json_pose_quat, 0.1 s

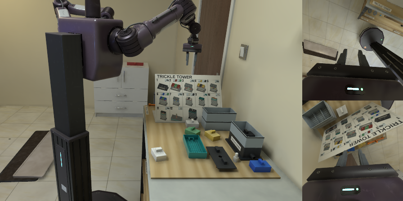R 596 -242 345, 0 -1 -100, -39 92 -1, 34. L 384 260 335, 0 0 -100, -55 -83 -1, 34. Base. Camera -642 -909 584, 74 58 -34, 63 -78 5
{"right": {"position": [0.596, -0.242, 0.345], "rotation": [0.001, 0.199, -0.980, 0.004], "gripper": 0.034}, "left": {"position": [0.384, 0.260, 0.335], "rotation": [0.002, -0.957, 0.289, -0.002], "gripper": 0.034}, "base": [0.000, 0.000, 0.000]}

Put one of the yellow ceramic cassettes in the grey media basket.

{"right": {"position": [0.615, -0.199, 0.353], "rotation": [-0.003, 0.327, -0.945, 0.003]}}
